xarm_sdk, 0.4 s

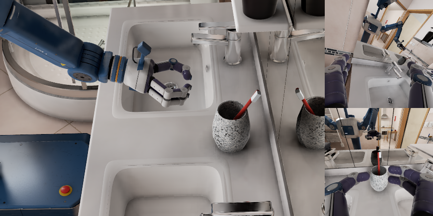R 690 -373 181, 97 -10 -24, -9 -99 6, 36, tips 0 -27 129, 12 26 130, -12 26 130. L 627 233 251, 90 -40 -15, -31 -86 40, 126, tips 0 75 145, 12 -74 147, -12 -74 147. Camera 685 -1221 916, -5 73 -69, 100 1 -7
right.set_servo_cartesian([689.9, -373.0, 181.1, 167.2, -75.6, 7.5])
right.set_gripper_position(241)
right.move_thumb(0.0, -26.8, 129.0)
right.move_index(11.5, 26.2, 130.4)
right.move_middle(-11.5, 25.8, 130.4)
left.set_servo_cartesian([626.9, 233.2, 250.6, 110.7, -64.5, 47.3])
left.set_gripper_position(850)
left.move_thumb(0.0, 75.0, 145.5)
left.move_index(11.5, -74.1, 146.6)
left.move_middle(-11.5, -74.1, 146.6)

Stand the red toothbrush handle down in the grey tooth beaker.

right.set_servo_cartesian([678.9, -372.2, 186.6, 167.3, -75.5, 7.3])
right.move_thumb(0.0, -26.7, 129.0)
right.move_index(11.5, 26.7, 130.3)
right.move_middle(-11.5, 25.9, 130.3)
left.set_servo_cartesian([627.1, 233.2, 249.9, 110.9, -64.5, 47.1])
